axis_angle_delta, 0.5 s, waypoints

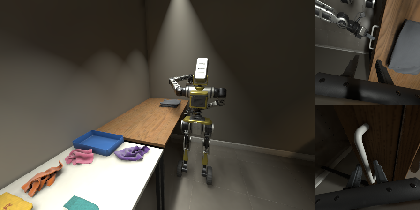R 448 174 732, 35 82 -46, 0 49 87, 31. L 470 149 1051, 0 0 -100, 7 100 0, 44. Base. Camera -1456 -61 1430, 90 34 -29, 34 -94 -3

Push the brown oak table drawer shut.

right position: -5.3 -16.4 9.2; rotation: -0.58 0.37 0.73 5.7
left position: 0.0 0.0 0.0
base: 0.0 0.0 0.0
